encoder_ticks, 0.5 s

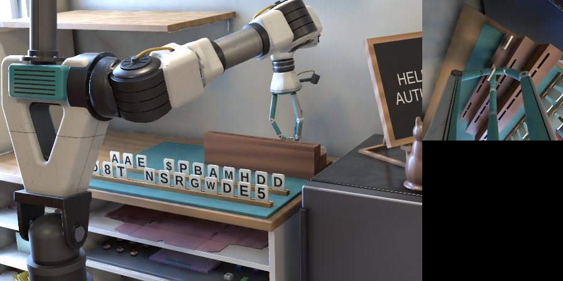R joints 116 30 -125 57 -69 78 27, 734 -247 78, 1 -10 -99, -99 11 -2, 0, tips 0 -9 198, 5 3 198, -3 3 199. Torso joints 231. Base. Camera -1032 -937 615, 85 46 -27, 46 -89 -5
3368,2389,628,2696,1265,2938,2353,0,0,-9,198,5,3,198,-3,3,199,231,0,0,2048

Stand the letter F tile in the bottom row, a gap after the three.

3356,2390,627,2696,1261,2925,2355,13,0,6,192,-14,-8,189,15,-9,189,231,0,0,2048
